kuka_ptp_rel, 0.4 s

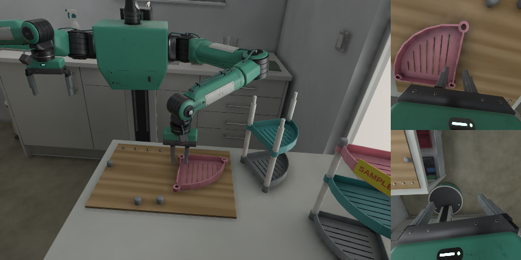R joints 111 60 -92 127 -71 97 -112, 434 -251 235, 0 0 -100, 0 -100 0, 110. L joints 96 40 -105 97 92 -78 49, 613 203 58, 1 0 -100, -13 -99 0, 34. Torso joints 605. Base. Camera 1355 165 631, -85 10 -52, 9 99 5

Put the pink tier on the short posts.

L: PTP_REL {A1 -1.94, A2 -0.30, A3 -0.46, A4 -0.50, A5 -1.57, A6 1.53, A7 0.12}
